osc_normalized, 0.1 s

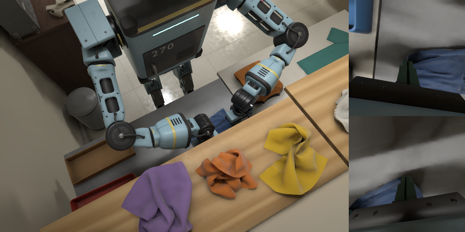R 474 -49 71, 35 0 -94, 0 -100 0, 2. L 411 146 55, 13 0 -99, -1 -100 -1, 3. Base. Camera 610 -234 1045, -35 13 -93, 47 88 -6

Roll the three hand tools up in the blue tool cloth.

[-0.020, -0.001, 0.025, -0.005, -0.008, 0.000, 0.94, -0.012, -0.002, 0.018, 0.000, -0.005, 0.000, 0.93, 0.000, 0.000, 0.000]
